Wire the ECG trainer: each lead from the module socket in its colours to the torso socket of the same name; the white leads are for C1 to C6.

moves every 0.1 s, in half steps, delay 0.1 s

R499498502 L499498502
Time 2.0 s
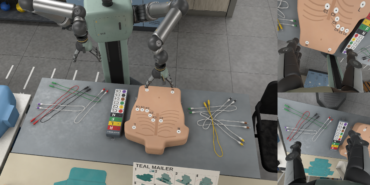C553 R422797537500600501599500514126t500425645i523574647m500574647r477574647e352721569 L527820505500600500401500486126t500576645i523426647m500426647r477426647e555736574

Li500498499r500498499
Li500490495r500490495
Li500486493r500486493
Li500480489r500480489
Li500484491r500484491
Li500487491r500487491
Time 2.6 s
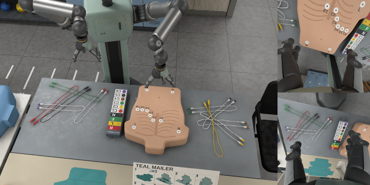C553 R422797537500600501599500514126t500425645i523574647m500574647r477574647e352721569 L527820505500600500401500486126t500576645i523410638m500426647r477410638e555736574

Li500491492r500491492
hold
Li500496496r500496496
R500500502i500503499r500503499
Ri500511495r500511495
Ri500517491r500517491
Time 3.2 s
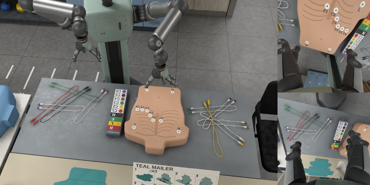C553 R422797537500600501599500514126t500425645i523575646m500574647r477575646e352721569 L527820505500600500401500486126t500576645i523402634m500426647r477402634e555736574

Ri500520489r500520489
Li500496496r500496496
Ri500513491r500513491
Ri500507494r500507494
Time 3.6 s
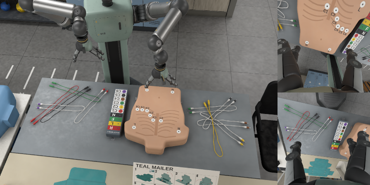C553 R422797537500600501599500514126t500424645i523597634m500574647r477597634e352721569 L527820505500600500401500486126t500576645i523403634m500426647r477403634e555736574

hold
Ri500504496r500504496 Li500495495r500495495
Rt500504500m500496500 L506496500497504505500t500496500m500504500
R500498500500498500500t500507500m500493500 L516494496493510514500t500493500m500507500
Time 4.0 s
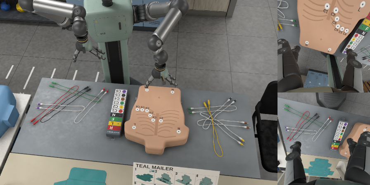C553 R422797537500600501599500514126t500425645i523599632m500573647r477599632e352721569 L527820504499600499401499487126t500575645i523403634m500427647r477403634e556737574

R501498496498496499500t500510500m500490500 L534502487491516523500t500490500m500510500
R504500491497492497500t500511500m500490500 L556514478487520530500t500489500m500511500
R504502483497490497500t500510500m500489500 L574530467485520531500t500490500m500511500
R502502477495488497500t500508500m500489500 L586544458486516528500t500492500m500511500
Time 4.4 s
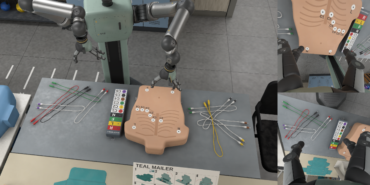C553 R422798535502600499598498519106t500437646i523599633m500560647r477599633e352721569 L538823499478597492402478502105t500563646i523402634m500440647r477402634e567744580

R502502475495486495500t500506499m500489499 L591554453489508521500t500494500m500511500e530566486
R502504475497484495500t500506499m500489499 L592560454489498515500t500495500m500511500
R500504475497484495500t500506499m500489498 L588562455491490506500t500494499m500511498
R500502475495486495500t500507500m500489494 L584562458493484498500t500493499m500511493
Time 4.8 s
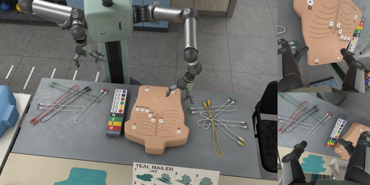C553 R424799528506600496595495532083t500445645i523599633m500546646r477599633e351723567 L560838487467593484406467503083t500556646i523402634m500455646r477402634e571757575

R500502475495486495500t500508500m500489490 L581564459495476489500t500492499m500511489
R501502477495486495500t500509500m500489487 L581570459498468482500t500491500m500511487
R501502477495486495500t500509497m500490489 L574574459498460474500t500491497m500510490
R501502477495488495500t500510494m500490494 L565574461498454467500t500491494m500510494
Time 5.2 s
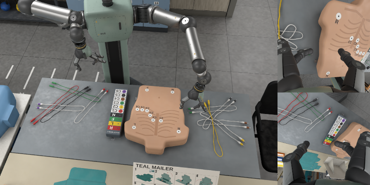C553 R424799522511599493591493542060t500454644i523599633m500531632r477599633e350724566 L579854478486596477404481479060t500546644i523402634m500469632r477402634e569766568

R500502484497490497500t500509491m500489498 L549566471500456465500t500491491m500511497e477546465
R500500490497492497500t500509488m500490499 L530556480500460467500t500491488m500509499e472546464
R499498494t500509488m500494499 L516544488499466471500t500490488e476540471
R500498498500498498500t500510492m500495500 L503532495499476478500t500490492m500505500e477530475
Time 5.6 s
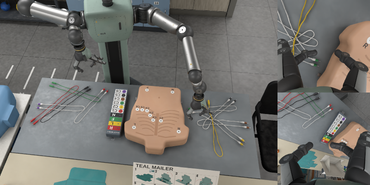C553 R425800519513599493588492546039t500465633i523599633m500522631r477599633e350725565 L586865473511597477410499455040t500535633i523402633m500478631r477402634e565775562

Rt500508496 L498520500501484485500t500492496m500505500
Rt500507499m500498500 Lt500493499
Rt500506501 Lt500494500
Rt500507501 Lt500493501
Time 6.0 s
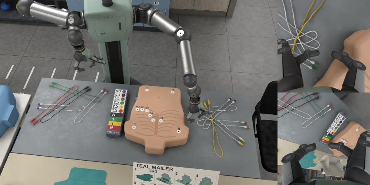C553 R425800519513599493588492546028t500473629i523599633m500519631r477599633e350725565 L586868473518596478414505449027t500527629i523402633m500482631r477402634e563777560

Rt500505500
Rt500502500 Lt500496500
Rt500502498i500503497m500495497r500503497 Lt500496500
R497498503t500501500i500504496m500500499r500504496 L497496505t500500499m500503499
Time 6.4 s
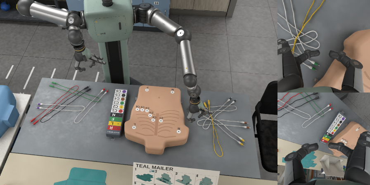C553 R425799519513599493588492546022t500478629i523598633m500517629r477598633e350725565 L586868473518596478414505449021t500521629i523402633m500483631r477402634e563777560

R497498505t500501499m500498499 Lt500495497i500497498m500509496r500497498
Rt500501501i500504496m500502502r500504496 L499496504t500498500i500495496m500499500r500495496
Rt500501500 Lt500498500m500498501
Rm500502501
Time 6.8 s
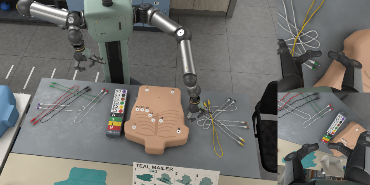C553 R425799519513599493588492546022t500478629i523598633m500518630r477598633e349725565 L586868474518596478414505449016t500519629i523399631m500485630r477399631e563777560

Ri500506494r500506494 B500501500
B501507496
B502518491
Ri500504496r500504496 B503531485
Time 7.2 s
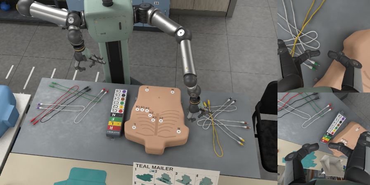C553 R425800520514599493589491545023t500479629i523599632m500519631r477599632e352725566 L586867472519596478413505450018t500519629i523399630m500483631r477399630e566777559

R509498502 B504543479
B505552475
B506557472
B507561470
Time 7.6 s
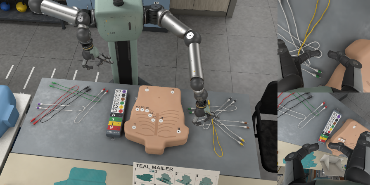C553 R440799522513599492592492539023t500479629i523598633m500519631r477598633e369725574 L596868463516596477410505457018t500519629i523399630m500483631r477399630e581777551

Ri500504496r500504496 B507561469
B506560470
B506557472
B505550476
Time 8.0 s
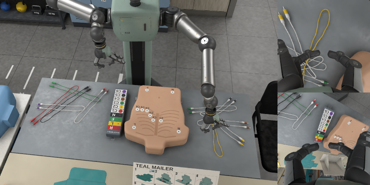C553 R456799524512599491595492530023t500479629i523598633m500519631r477598633e390725582 L606868450514596475406505465018t500519629i523399630m500483631r477399630e599777540

Ri500504496r500504496 B504542479
B503531484
B502519490
hold
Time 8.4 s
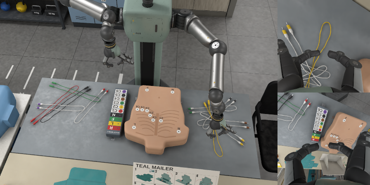C553 R465799524511599490596492525023t500479629i523598633m500519631r477598633e401726585 L612868443513596475405505470018t500519629i523399630m500483631r477399630e609777533

Ri500506494r500506494
hold
Ri500504496r500504496
Ri500504496r500504496
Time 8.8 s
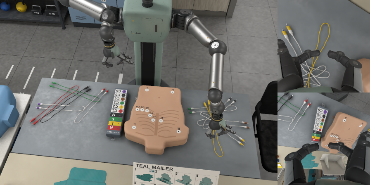C553 R464799524511599490596491525023t500479629i523599632m500519631r477599632e402725585 L611868443513596475405505470018t500519629i523399630m500483631r477399630e609777533

hold
Ri500504496r500504496
hold
hold
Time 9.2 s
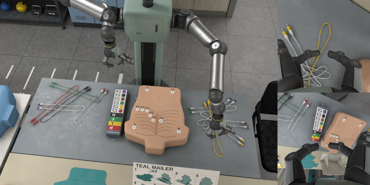C553 R465799524511599490596492525023t500479629i523598633m500519631r477598633e402725585 L611868443513596475405505470018t500519629i523399630m500483631r477399630e609777533

L498516500500512500500
Ri500504496r500504496 L500536498500524500500
L501548498500534500500
L502552500498538500500
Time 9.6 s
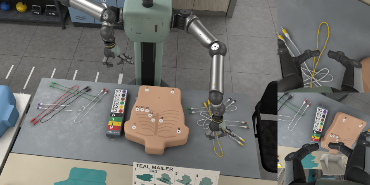C553 R465799524511599490596492525023t500479629i523598633m500519631r477598633e402725585 L611877442508596473401505490018t500519629i523398630m500483631r477399630e610780533

L502556500498532500500
Ri500506494r500506494 L498556500500522500500
L496544501500512500500
L499528502
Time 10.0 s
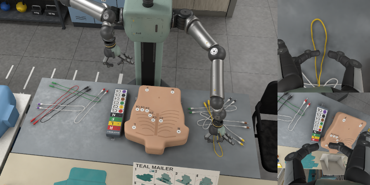C553 R465799524511599490596492525023t500479629i523599633m500519631r477599633e402725585 L611887442504596472400505504018t500519629i523398630m500483631r477398630e609787532

Ri500504496r500504496 L501516504
L499508502t500498500m500502500
L499502502t500495500m500505500
hold
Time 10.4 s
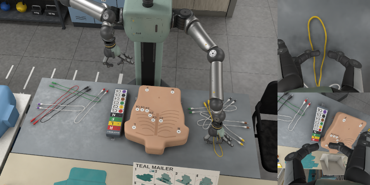C553 R465799524511599490596492525023t500479629i523599633m500519631r477599633e402725585 L611890442504596472400505504015t500518628i523398630m500485631r477398630e608789532

Lm500505500
Ri500504496r500504496 Lt500497501m500505500
Lt500497501m500505500
Lm500505500
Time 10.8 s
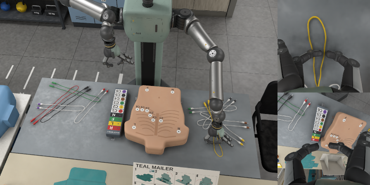C553 R465799524511599490596492525023t500479629i523598633m500519631r477598633e402725585 L611890442503596472400505504005t500514629i523398630m500491631r477398630e608789532

Lt500496500m500505500
Ri500504496r500504496 Lt500496500m500504500
Lt500496500
Lt500496500
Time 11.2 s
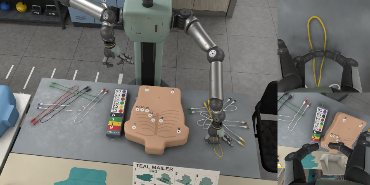C553 R465799524511599490596492525023t500479629i523598633m500519631r477598633e402725585 L611890441504596472400505504000t500510629i523398630m500495631r477398630e608789532

Lt500496500m500502499
Ri500504496r500504496 Lt500496500m500505499
Ri500506494r500506494 Lt500501500m500501499
Lt500496497i500501500m500509495r500501500
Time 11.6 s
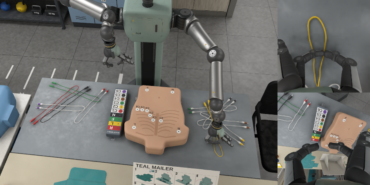C553 R465799524511599490596492525023t500479629i523598633m500519631r477598633e402725585 L611889442504596472400505504000t500509629i523398630m500495632r477398630e608789532

Lt500491494i500503503m500516489r500503503
Ri500504496r500504496 L501498504t500487492i500506505m500520485r500506505
L499484504i500507505m500520485r500507506
L499466504i500507505r500508506
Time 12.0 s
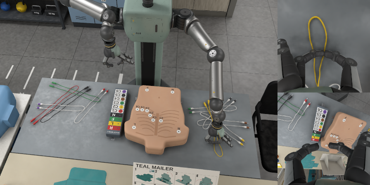C553 R465799524511599490596492525023t500479629i523599633m500519631r477599633e402725585 L611889442504596472400505504000t500509629i523404635m500495632r477403634e609788532

L499450502t500489492i500507505m500519486r500507505
L501444506t500492495i500507504m500514491r500505504
Ri500504496r500504496 L500436508t500494496i500507504m500511493
L501430512
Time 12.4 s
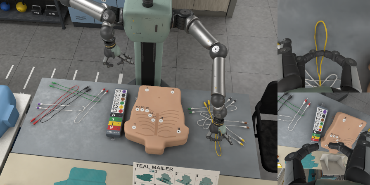C553 R465799524511599490596492525023t500479629i523598633m500519631r477598633e402725585 L612877442504596472400505504000t500509629i523413641m500495632r477412641e612781534

L502420516i500506503
L503414520i500506503
Ri500504496r500504496 L504410524498500500500r500501500
L503410528496500501500i500504502
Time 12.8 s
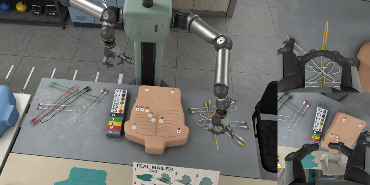C553 R465799524511599490596492525023t500479629i523598633m500519631r477598633e402725585 L612859446504596471400505504000t500509629i523419644m500495632r477412640e618770539

R500500500500498500500 L505408530496498499500i500503501r500502501
R502500500498496500500 L506410532494498500500r500504502
R503502497498494500500i500506494r500506494 L504412532492500502500r500505503
R503504497498494500500 L506412533490498500500
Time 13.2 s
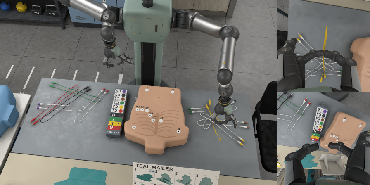C553 R465800523511599490596492528023t500479629i523598633m500519631r477598633e402725585 L614840452504594466400505503000t500509629i523422645m500495632r477415642e627760549

R503504495498492500500 L506412532488498501500r500504502
R505504495496492501500i500504496r500504496 L503412530488498501500
R506506492496490499500 L503410528486498501500
R506506490496488499500 L504410524484498500500r500502501
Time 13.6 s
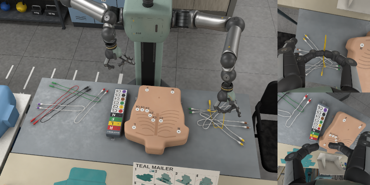C553 R467801521512599488594493534023t500479629i523599632m500519631r477599632e403726583 L615820459504590456400504500000t500509629i523422645m500495632r477419644e635756560

R507508488496486499500 L502410518482498500500e520480540
R509508487496484501500 L499408513480500501500
R509510485496482499500i500504496r500504496 L498408507479500499500
R510512483494482500500 L497408505479500499500
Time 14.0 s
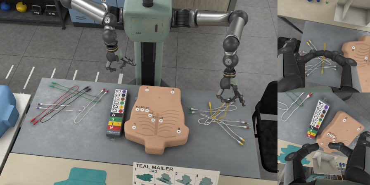C553 R469803518514598487589494546023t500479629i523598633m500519631r477598633e404726581 L616800461504582443400504499000t500509629i523422645m500495632r477421645e639752569

R510514481494480500500 L489408505480502501500m500512492
R513514478493478498500 L477408508478502501500t500492494m500514490
R513516476495476497500i500504496r500504496 L463406509477504499500t500491494m500516489e499480519
R513518476495474497500 L451404512479506499500t500490493m500518487
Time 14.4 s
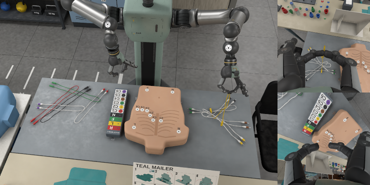C553 R472807513517597486580495560023t500479629i523598633m500519631r477598633e405728577 L611780462503571430400504500000t500509629i523422645m500495632r477421645e641750574

R514520474493474496500 L436406516481508499500t500489492m500519486
R515520469492474494500e507510480 L422408517481510499500t500487491m500521484
R513522470493474496500i500504496r500504496 L414416517485512499500t500490493i500501500m500516488r500501500
R513522470492474494500i500506494r500506494 L408420519488514501500t500492495m500514491
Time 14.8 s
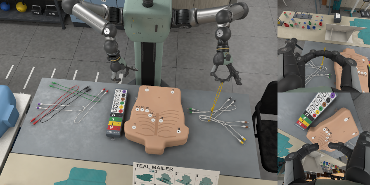C553 R476811506523596485566496575023t500479629i523598633m500519631r477598633e407730573 L596760465498562421400505507000t500508629i523423645m500495632r477421645e638743576

R513524470494476493500 L402426520490516500500t500491494m500516489e466456494
R511524470494478493500 L398430521494516501500t500489493i500499500m500518487r500501500
R512522472494478491500i500504496r500504496 L393434525496516501500t500490493m500517488
R510522473494480491500 L392442523497518503500t500494496i500500501m500511493r500501501
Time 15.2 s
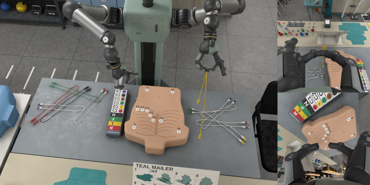C553 R480817499531594486551496586023t500479629i523599632m500519631r477599632e407735568 L573745469488558419402505518000t500509630i523422645m500495632r477423645e629733574

R510522473494480491500 L392446523499518502500
R512522472494480491500 L392450523500518502500i500501500e445458487
R510524473494482491500 L390456523503518503500e441460488
R508524473494484491500i500504496r500504496 L388460524503518503500r500499499e440466484
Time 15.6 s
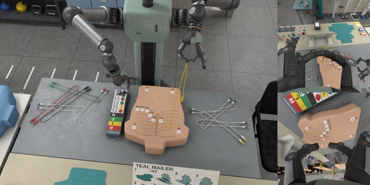C553 R482822492539591487538497593023t500479629i523598633m500519631r477598633e407740563 L549735473476558422405503531000t500509630i523424646m500495632r477423646e618724572

R508520475493484489500 L392470523503516503500i500499500e442472482
R509518477495484489500 L398480521505514505500r500499499
R507518480496488491500 L408490519505512503500
R505518480494490493500i500504496r500504496 L416496517503510503500
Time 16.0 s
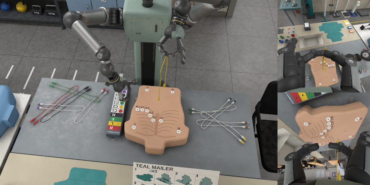C553 R484827486548587489526498597023t500479629i523598633m500519631r477598633e408745559 L524730478466560428409500542000t500509630i523422645m500495632r477422645e605719568

R504514484494492493500 L428498516r500501500
R505510488497492495500 L438496515500504502500
R504508491497494495500 L446498515
R504508491497496495500i500506494r500504496 L456500513
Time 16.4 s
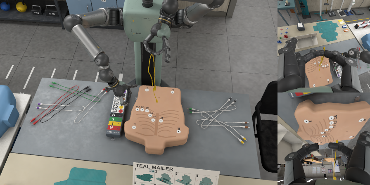C553 R485830483552585489521500598023t500479629i523598633m500519631r477598633e408748557 L510730480463560429410498544000t500509630i523422645m500495632r477423645e597716566

R502506493499496496500 L467498508
R503504497500496498500i500504496 L477498506
Ri500504496
Rr500504496 L501498504
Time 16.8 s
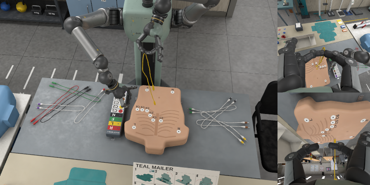C553 R486831482554584490518500598023t500479629i523598633m500519631r477598633e408750556 L505730481463560429410498544000t500509630i523422645m500495632r477423645e592715565

Ri500504496
hold
hold
hold
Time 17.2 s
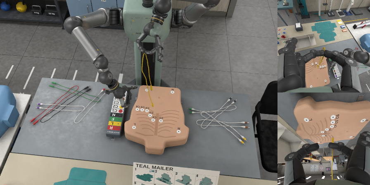C553 R486831482554584490519500598023t500479629i523598633m500519631r477597634e408750556 L506730481463560429410498545000t500509630i523422645m500495632r477423645e593715565

Ri500504496r500504496
R502498501 L503500503
hold
hold
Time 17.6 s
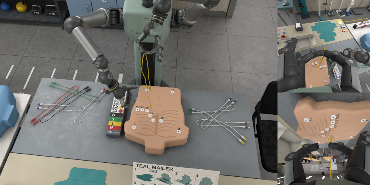C553 R486831482554584490519500598023t500479629i523598633m500519631r477597634e408750556 L506730481463560429410498545000t500509630i523422645m500495632r477423645e593716565

Ri500504496r500504497
R500498502
hold
Rr500504496
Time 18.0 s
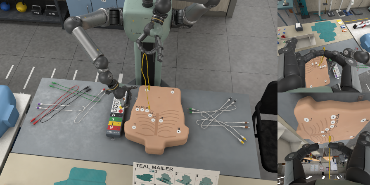C553 R486831482554584490519500598023t500479629i523598633m500519631r477599632e408750556 L506730481463560429410498545000t500509630i523422645m500495632r477423645e593716565

Ri500504496r500504497
hold
hold
hold
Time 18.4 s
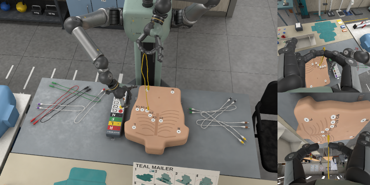C553 R486831482554584490519500598023t500479629i523597634m500519631r477602630e408750556 L506730481463560429410498545000t500509630i523422645m500495632r477423645e593716565

hold
Ri500504496
hold
hold
